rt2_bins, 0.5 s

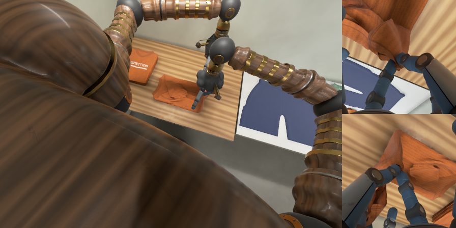R 467 90 1078, 6 -4 -100, -3 100 -4, 0, tips 0 -11 182, 116 0 177, 0 7 182, -115 0 177. L 664 157 1079, -4 -12 -99, -2 99 -12, 0, tips 0 7 179, 116 0 177, 2 -12 180, -116 0 177. Base. Head 38 70. Camera 81 35 1657, 26 20 -94, 61 -79 0

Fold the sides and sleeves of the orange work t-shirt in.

0 124 140 130 125 128 128 255 128 128 128 128 128 128 128 128 128 128 128 128 124 140 131 126 129 128 255 128 128 128 128 128 128 128 128 128 128 128 128 128 128 128 128 128
